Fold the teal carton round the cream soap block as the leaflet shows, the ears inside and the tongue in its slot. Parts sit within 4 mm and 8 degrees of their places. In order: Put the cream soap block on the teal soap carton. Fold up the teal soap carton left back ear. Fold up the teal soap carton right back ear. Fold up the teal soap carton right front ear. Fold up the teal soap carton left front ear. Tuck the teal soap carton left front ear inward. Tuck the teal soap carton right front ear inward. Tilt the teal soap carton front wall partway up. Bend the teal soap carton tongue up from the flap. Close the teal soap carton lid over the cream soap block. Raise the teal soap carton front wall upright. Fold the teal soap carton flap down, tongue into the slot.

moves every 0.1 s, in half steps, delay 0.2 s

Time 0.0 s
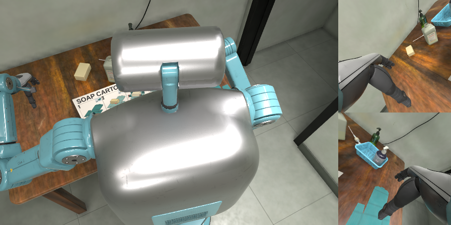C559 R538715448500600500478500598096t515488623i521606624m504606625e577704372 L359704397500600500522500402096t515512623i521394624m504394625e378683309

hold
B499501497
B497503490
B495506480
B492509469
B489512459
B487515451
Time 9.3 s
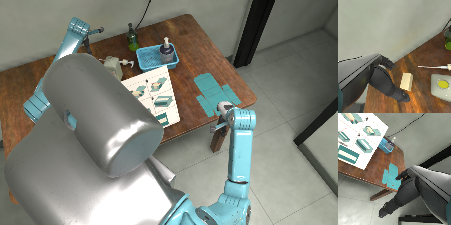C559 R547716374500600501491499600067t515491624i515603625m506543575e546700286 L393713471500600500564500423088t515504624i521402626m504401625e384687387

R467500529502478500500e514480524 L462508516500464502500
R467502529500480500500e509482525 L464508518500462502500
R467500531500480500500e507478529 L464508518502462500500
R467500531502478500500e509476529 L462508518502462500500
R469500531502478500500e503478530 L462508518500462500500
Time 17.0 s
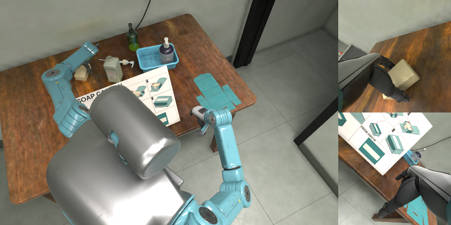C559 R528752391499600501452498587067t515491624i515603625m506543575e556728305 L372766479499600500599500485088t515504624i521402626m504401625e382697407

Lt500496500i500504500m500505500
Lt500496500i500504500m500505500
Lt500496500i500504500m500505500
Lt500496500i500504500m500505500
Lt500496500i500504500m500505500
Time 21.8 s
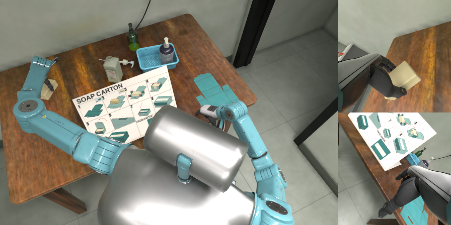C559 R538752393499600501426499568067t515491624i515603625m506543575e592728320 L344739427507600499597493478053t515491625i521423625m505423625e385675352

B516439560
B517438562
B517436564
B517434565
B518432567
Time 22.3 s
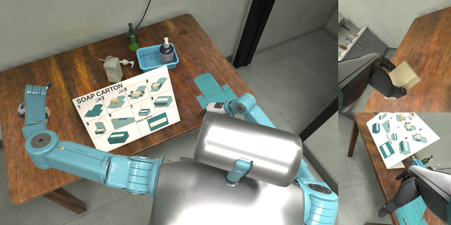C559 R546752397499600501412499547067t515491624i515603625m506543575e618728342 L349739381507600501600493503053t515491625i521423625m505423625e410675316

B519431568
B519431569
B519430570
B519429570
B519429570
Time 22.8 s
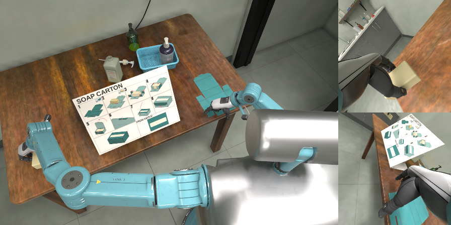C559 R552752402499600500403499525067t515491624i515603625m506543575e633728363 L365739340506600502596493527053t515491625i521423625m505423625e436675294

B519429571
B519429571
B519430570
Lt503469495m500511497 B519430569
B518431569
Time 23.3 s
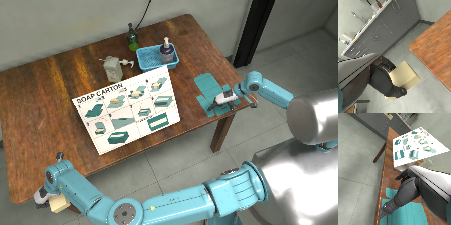C559 R557752409499600500400499498067t515491624i515603625m506543575e646728394 L394739299506600504585493552053t515491625i521423625m505423625e475675273

B518432568
B518433566
B517434565
B517436563
B516438561
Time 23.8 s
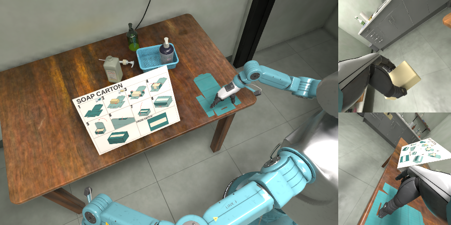C559 R560751417499600499404499471067t515491624i515603625m506543575e650728427 L431739268504600505568493573053t516491625i521423625m504423625e516675265

B515441559
B515443557
B514445555
B513447552
B512450549
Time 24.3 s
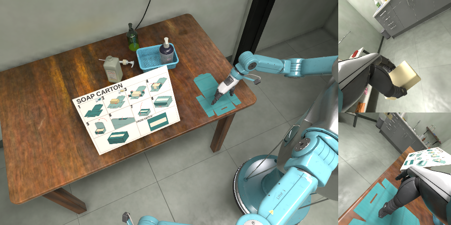C559 R560752425499600499414499450067t515491624i515603625m506543575e646728455 L470739250503600506550493587053t516491625i521423625m504423625e554675267

B512453546
B511457543
B510460540
B509463537
B507466533
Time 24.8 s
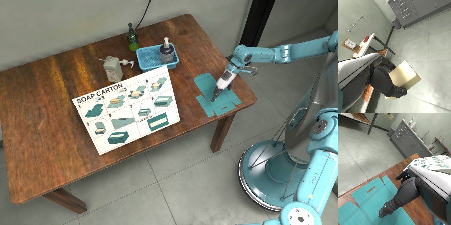C559 R559752432499600499425498434067t515491624i515603625m506543575e638728477 L504738243502600506532493594053t516491625i521423625m504423625e583675275

B506470529
B506474525
B505478522
B504482518
B503486514
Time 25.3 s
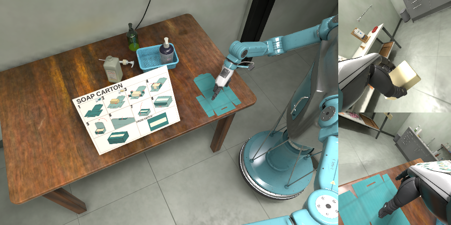C559 R558751436499600499433498426067t515491624i515603625m506543575e630728490 L526738241501600506521493598053t516491625i521423625m504423625e601675283

B502489510
B501493507
hold
hold
hold
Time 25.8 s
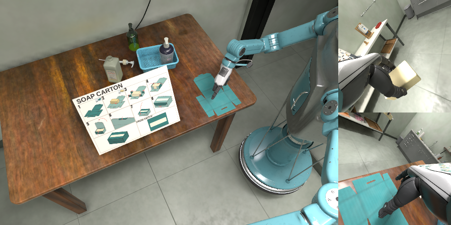C559 R558752437499600499437498422067t515491624i515603625m506543575e627728495 L536738242501600506516494599053t516491625i521423625m504423625e608675287

hold
hold
R490528497 L481490530504516498500
R482558496500498500500 L459482562507532495500
R486576499 L450480575509538493500
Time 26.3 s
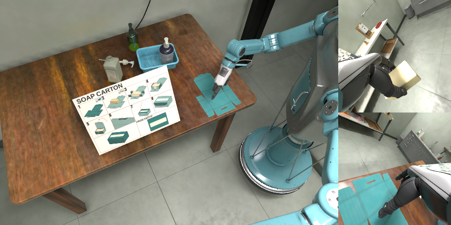C559 R557752437499600499437498422067t515491624i515603625m506543575e627728495 L536738242501600507517493598053t516491625i521423625m504423625e608675287

R496574500 L452480575509538493500
R502552500 L452480573509538495500t501469494
R500528500 L452478573509538495500
R500518500 L452480575509538495500
R502520500 L450480575509536495500
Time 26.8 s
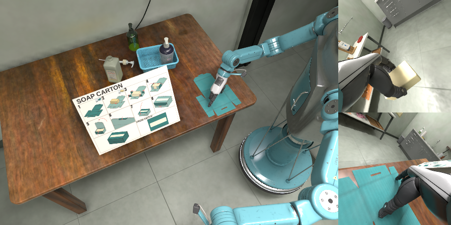C559 R555768436499600499438498422068t515490624i515603625m506543575e630732492 L522733262510599513549484586053t516491625i521423625m504423625e603681289

R502520502t500503501 L450480575509536493500
L450480575509538493500
R504520504t500505502i500501500 L450482575509538493500
L452482571509536495500
Rt500506502 L469488547506522499500
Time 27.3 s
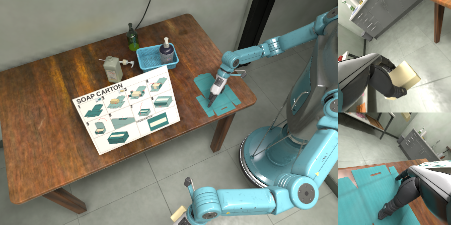C559 R555769436499600499438498422070t515488623i515602625m506543575e629732492 L508728284522596515576473559053t516491624i521423625m504423625e587688302

Rt500505501i500499500
Rt500507502i500495501m500500498 L498500500500500500500
Rt500510503i500491502m500500497
Rt500508503i500494502m500500497
Rt500506502i500496501m500500497 L500498500
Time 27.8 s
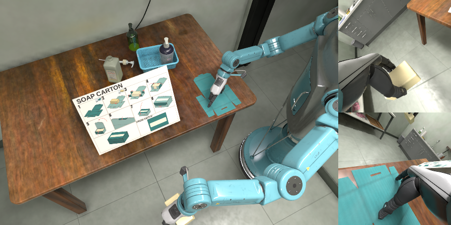C559 R555769436499600499438498422069t515489623i515602625m506543574e629732492 L505726289524596516581471551053t516491624i521423625m504423625e583687305

Rt500505502i500498501m500500497
Rt500505501m500500497 L504500517500508500500
Rt500506502i500498501 L517502546500522500500
R504516504t500509502i500495501 L527502567500534498500
R504508504t500510503m500501498 L531502574500538498500e533504471
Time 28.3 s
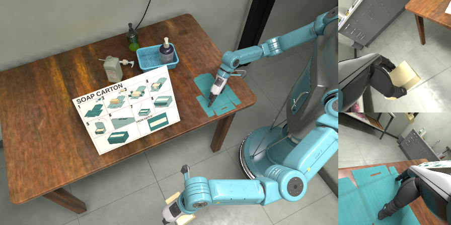C559 R555768436499600499438498422069t515488623i515600625m506543569e629732492 L506726292525596514583471547053t516491624i521423625m504423625e583688305

R499504510500508500500t500507502i500496501 L532502576500538500500
R494504521500522500500i500498501 L534502576502536500500
R489506531500532500500t500503501i500500501m500500501 L532500576502536498500
R489506533500534500500t499501500i500501500m500499502 L532500576502538498500
R489506533500534500500i500501500m500499503 L532502576502538498500
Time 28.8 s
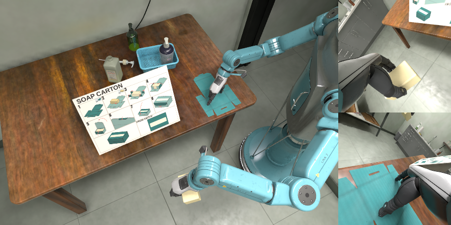C559 R554768439499600499428499431064t516493625i515599626m506544567e631733492 L515727313528596504595471514053t516491624i521423625m504423625e593690297

R489506533500536500500t499500500i500501500 L532502574500536500500
R488506535500536502500t499499500i500501500m500500502 L532502574500536500500
R490506535500536502500m500500502 L532502576500536498500
R490508533500536500500m500500502e507500511 L532502576502536498500
R490506533500534500500m500500502e503496514 L532502574502538498500
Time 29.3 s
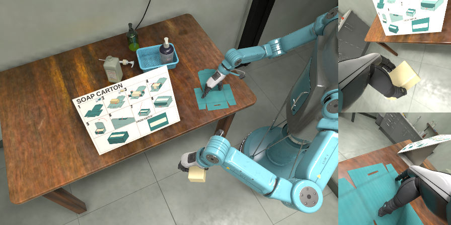C559 R550768446499600499411499454065t517492624i515600625m506543570e633734492 L523728331528596494594471484053t516491624i521423625m504423625e594691296

R490506535500534500500t498500500e506502505 L532502574500538500500
R491506531500536500500 L532502574500536500500
R494506523502528502500 L532502574500536498500
R497506514 L532502574500536498500
R499506508500504500500 L524502559502528500500
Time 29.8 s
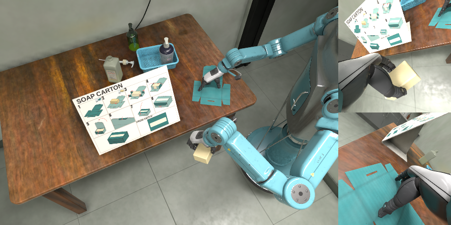C559 R548768454499600499401499485066t516491624i516600626m506543572e635735492 L532729353525596484582471450053t516491624i521423625m504423625e590695301

L511500529502514500500
Rm500500501
hold
hold
hold
R501506508502512500500
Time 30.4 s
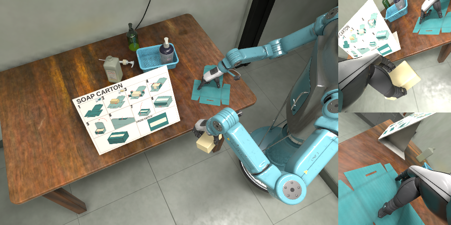C559 R547768455499600499401499487066t517490624i516600626m506543573e635735492 L535729360522596482574471440053t516491624i521423625m504423625e588698304

R501506514502522500500
R501506512500520500500
R501506508500514500500
R501506506
hold
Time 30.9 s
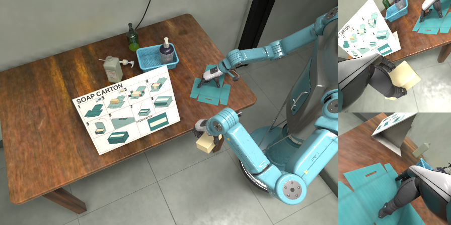C559 R547768456499600500400499498066t515490624i516600626m506543573e635736490 L535729360523596482575471440053t516491624i521423625m504423625e588698304

hold
R504488500500486502500t500507502i499491501m500500499e499490526
R508472497497470506500t500518504i500481502m500500497e499484544
R514464499495462508500t501528504i501471501
R524466504495462506500t501527502i502476498m500500497 L501500506500502500500
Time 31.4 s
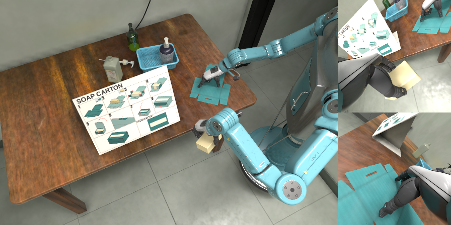C559 R548766456498600500400498493060t515494625i515594627m506543573e635736492 L535729360523596482575471440053t516491624i521423625m504423625e588698304

R529472509495464506500t500488497i499520496m500500503 L508510539502514500500
R533478511495464506500t500484496i499524497m500500504 L514522574506528503500t500470495
R535480514495462506500t500487496i499516496 L516528592510534503500
R537480514495462506500t500502494i500495490 L518530594510534503500
R537482512495462506500t500508490i500492491 L518528592510534503500
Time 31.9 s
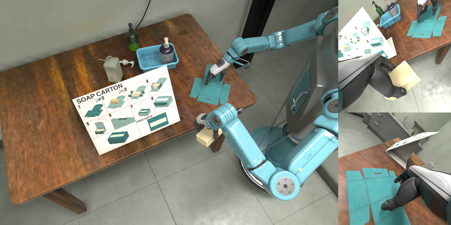C559 R555759458493600494409491459051t515502626i515592626m506543574e639732505 L537732371519596482566474430053t515491624i521423625m504423625e586701307

R531486511498470504500t500505493i500496493 L514522576508528501500
Rt500503494i500498495 L508510537504514500500
R504498500498496500500t499505499i500495499
R500500498t499501498i499500499
Rt500504499i500497500
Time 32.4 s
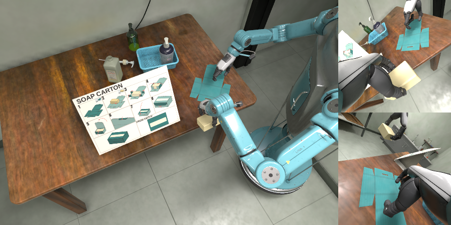C559 R562755460491599490422487439039t516510616i515583615m506543574e644729514 L540738388514598484549479415053t515491624i521423625m504423625e581708318

R500500500500500500500t501508498i501493498m500500497
R502498500500498500500t501512498i502489498 L501500506500502500500t502469495
R504496498500494500500t500496499i500504499m500500499 L503504514502506500500
R516492504498484502500t499493498m500500502 L506512541504516500500
R529488511498472504500i499508500 L513522572506526503500
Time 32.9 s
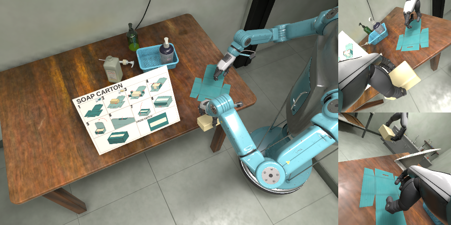C559 R562755460491599489423486438024t516520614i516573613m506543572e645729514 L540738389513598484548480415053t515491624i521423625m504423625e581708318

R539484516497466506500 L517526590508532503500
R541482516495462506500 L518528592510534503500
R541482516495462506500 L519528590510534503500
R540482518495464506500 L516528592510534503500
R529488513498474504500 L516526592510534503500t503469495
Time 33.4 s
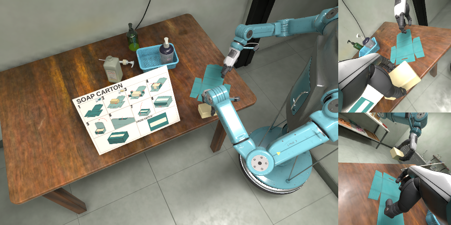C559 R570751463490598484444482419036t515511612i515582613m506543574e648725521 L543745409508599488524486404053t515491624i521423625m504423625e578713331

R512496505 L518526592510534503500
L519528590510534503500
R500500500 L519528590510534503500
L521524591510534503500
L525522591510534503500
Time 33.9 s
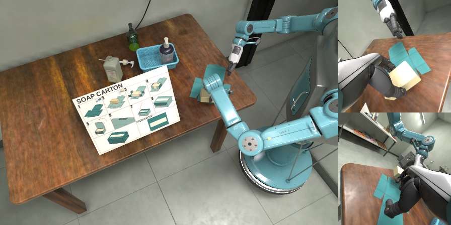C559 R575749465491598481457479412036t515511612i515582613m506543574e651723524 L547753434503600495493495400053t515491624i521423625m504423625e575717351

L519514564508524503500
L509506527
R500500498500498500500
L500496498500500502500
hold
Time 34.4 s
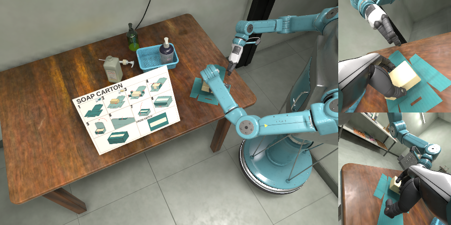C559 R575749465491598481457479412036t515511612i515582613m506543574e651723524 L551757451500600500473500404053t515491624i521423625m504423625e576717367

L500498500
R495526487500498500500 L498512502
R489560469500492500500 L495530508
R486582458500488500500 L495536506500498500500
R484584458500488500500 L498526502
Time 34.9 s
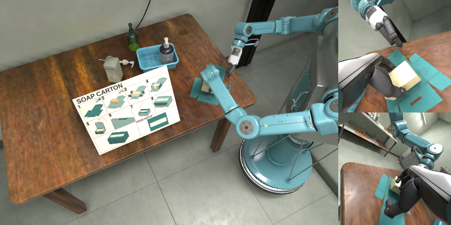C559 R574753463491598481459479411036t515511612i515582613m506543574e650724523 L550759451499600500473500404053t515491624i521423625m504423625e576717367

R489562469500492500500 L500518500500500500500
R495532485 L502518500
R500516498 L502518500
R500512500
R498510500 Lt504468494i499518496
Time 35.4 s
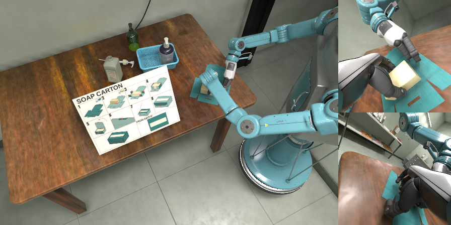C559 R572768456493598480465479408036t515511612i515582613m506543574e646730514 L550764452500600501473501404053t515492624i521424625m504423625e577719369

hold
Rt500500501
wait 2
R498504498
R497504494
R495504489
R495504487
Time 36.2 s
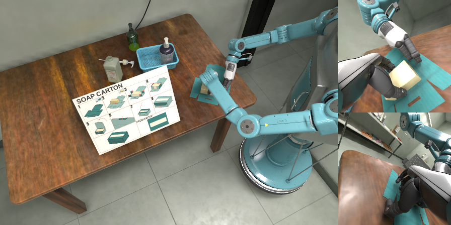C559 R572769456493598481465480408036t515511612i515582613m506543574e647730514 L550764452499600501473500404053t516492624i521425625m504424625e577719369

hold
R499504494t500500501
hold
hold
Rt501502501
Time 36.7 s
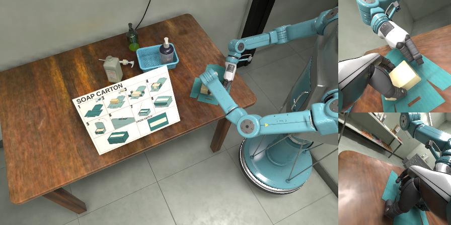C559 R571769454493598481465480408038t515510613i515582613m506543574e646730513 L550764452499600501473500404053t516492624i521425625m504424625e577719369

R496504496
hold
R496504496t500503500
R499500494
R499496494t500504499
R497492494t500504499
R497484492t500505499
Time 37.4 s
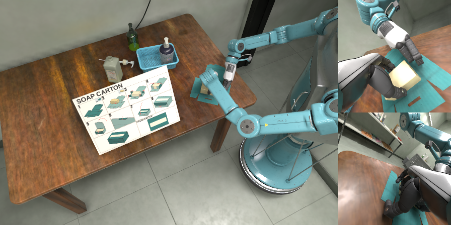C559 R571769454493598482465480408039t515509613i515582613m506543574e645730513 L550764452499600501473500404053t516492624i521425625m504424625e577719369

R495480489
R495478487t499506498 Lt503467495i499516497
R494478481
R492482477t499506498
R491490473
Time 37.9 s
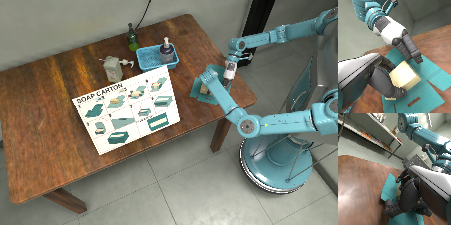C559 R571764452493598481465480408038t516510613i515582613m506543574e644729513 L550764452499600500473500404053t515493624i521425625m504424625e577719369

R489492473t500499500
R489500471t500497501
R489508471
R491514473
R492520479
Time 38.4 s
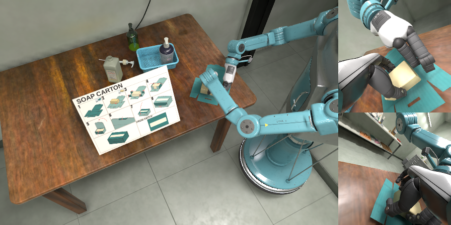C559 R569763444493598481465479408035t515513612i515582613m506543574e640730510 L550764452499600501473500404053t515492624i521425625m504424625e577719369

R496526483
R497528490
R497518494
hold
hold
